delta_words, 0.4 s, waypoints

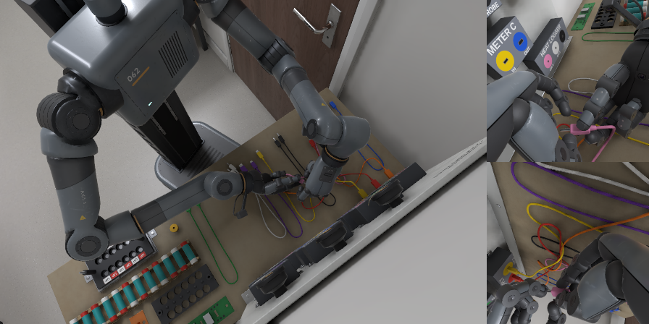R 88 813 222, 96 -20 18, 19 98 9, 2, tips 16 36 123, 24 55 125, 6 55 124, -13 42 57. L 110 806 212, -22 96 18, 23 -13 97, 12, tips 17 -27 107, 26 -66 109, 6 -44 75, -13 -40 66. Base. Camera 911, -7 94 33, 100 8 0

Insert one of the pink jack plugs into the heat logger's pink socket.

R right 0 close 2t505535482i498478490m500482490r500499500 L right 4 up 20 near 4 tipaway 0 close 1t500500501i501500500m500500500r500500500 B500500500
